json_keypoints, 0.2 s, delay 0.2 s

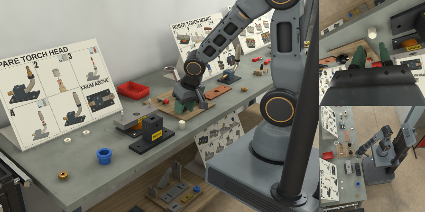R 387 51 82, 27 -6 -96, 21 98 0, 37. Base. Camera -273 878 616, 61 -65 -45, -73 -69 1
{"arm": {"points": [354.1, 57.8, 197.7, 380.6, 23.1, 82.4, 392.9, 78.9, 82.6]}, "base": [0.0, 0.0, 0.000]}

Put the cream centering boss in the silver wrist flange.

{"arm": {"points": [354.7, 59.1, 189.1, 381.4, 24.3, 73.8, 393.6, 80.2, 74.0]}}
